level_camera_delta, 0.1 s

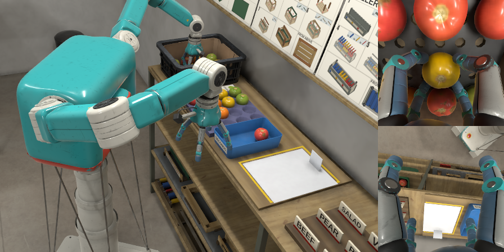R 72 726 970, 0 100 0, 23 0 97, 126, tips 0 -73 123, 72 0 123, 0 72 123, -72 0 123. L 60 952 1865, 0 100 -1, -38 -1 -93, 50, tips 0 31 124, 32 0 123, 0 -33 124, -33 0 123. Base. Camera 1011, 2 57 82, 100 -4 0

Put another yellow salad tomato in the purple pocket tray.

R500500500m500500500 L500500500500500500483t500492497i488500496m500512496r512500496 B500500500
